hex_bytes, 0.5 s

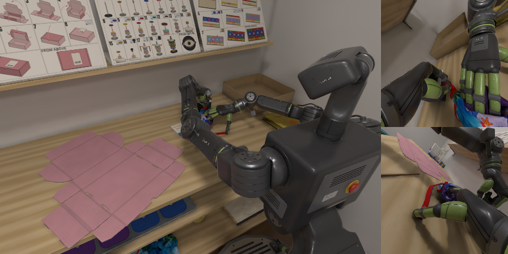R 147 696 1028, -43 90 -4, -88 -43 -23, 96, tips 80 11 108, 24 127 113, 4 140 114, -15 129 111, -33 116 94. L 90 624 1114, 9 98 20, -60 21 -77, 0, tips 21 -42 124, 21 -56 125, 6 -38 67, -10 -38 58, -21 -38 55. Base. Camera 1466, 1 57 82, 100 -2 0

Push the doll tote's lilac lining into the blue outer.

7D07D586A80080080000080478F7EB8008008008008008008008008008008008007E77EF8037FE7E07E8FFF800800800800800800800800800800800800800800800800800800
